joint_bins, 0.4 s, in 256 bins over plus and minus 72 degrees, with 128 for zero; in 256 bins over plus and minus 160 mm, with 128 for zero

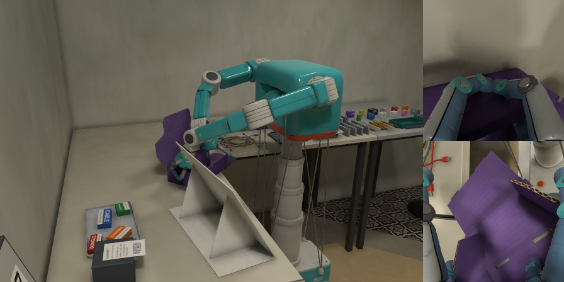R joints 89 9 -105 62 118 -94 25, 366 -69 879, -46 -39 -79, 62 50 -61, 126, tips 0 -82 118, 82 0 117, 0 79 121, -82 0 118. L joints 79 31 -96 68 91 -40 -130, 586 86 858, 28 -31 -91, 95 -1 30, 11, tips 0 5 119, 6 0 120, 0 -19 117, -19 0 119. Torso joints 489. Base. Camera 888 1508 1538, -28 -90 -34, -95 31 -1

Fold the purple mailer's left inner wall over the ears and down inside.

128 128 128 127 128 128 128 255 128 128 128 128 128 128 128 129 127 128 128 128 126 126 128 125 128 129 126 0 126 130 129 127 124 125 122 128 129 133 123 124 128 128 128 128
